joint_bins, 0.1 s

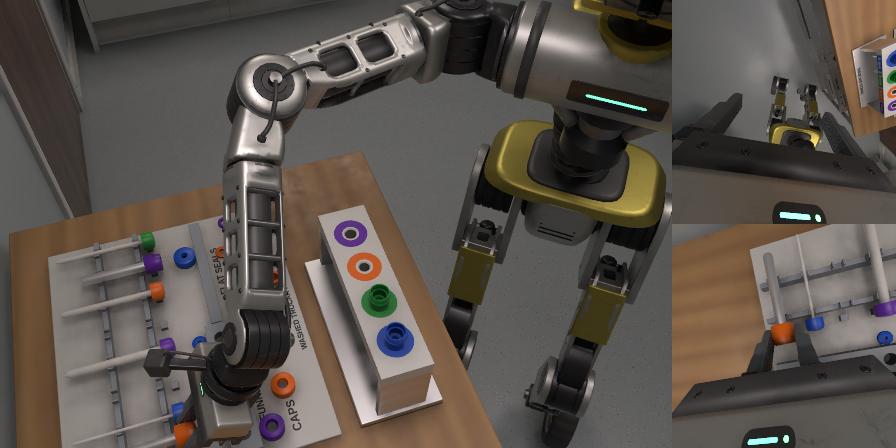R joints 99 39 -122 69 -106 64 -90, 610 -376 67, 32 -38 -87, -77 -63 -1, 29. L joints 151 40 -109 108 140 -99 64, 307 150 382, 0 0 -100, 0 -100 0, 110. Torso joints 420. Base. Camera 848 -81 910, -57 -23 -79, -37 93 0

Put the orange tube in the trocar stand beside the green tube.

134 135 133 134 140 136 122 0 128 128 128 128 128 128 128 255 128 128 128 128
